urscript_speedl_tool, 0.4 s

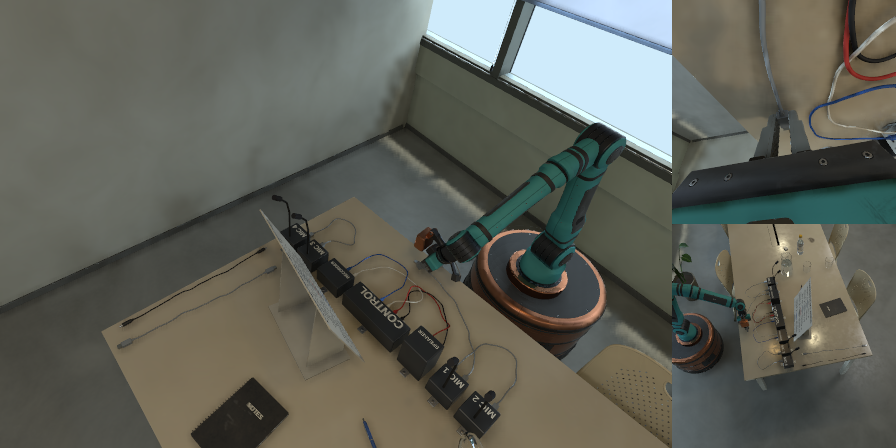R 390 1149 962, -35 87 36, -72 0 -69, 15. Base. Camera 1929, 5 71 71, 100 -7 0

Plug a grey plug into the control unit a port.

speedl(in_tool([0.048, 0.076, -0.163, -0.46, -0.01, -0.79]), a=5)
rq_move(255)
set_base([0.000, 0.000, 0.000])
